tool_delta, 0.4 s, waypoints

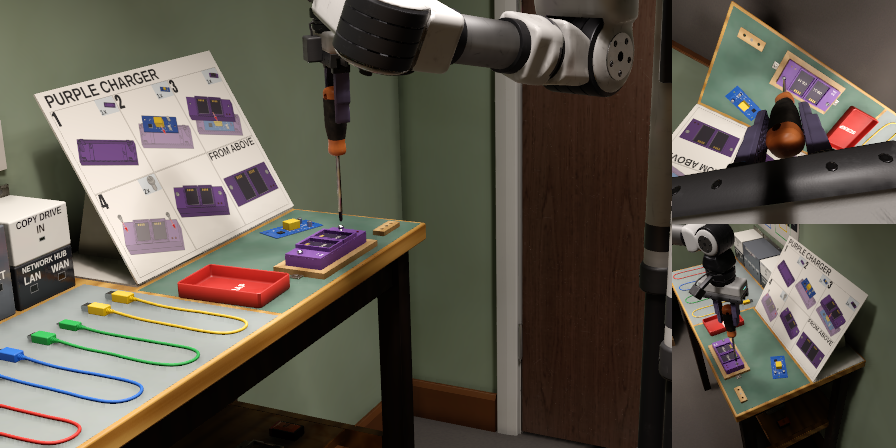R -11 312 1612, 0 100 0, 26 0 -96, 33. Camera 518, -1 29 96, 100 5 0

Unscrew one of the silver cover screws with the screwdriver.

R498504502501500603490
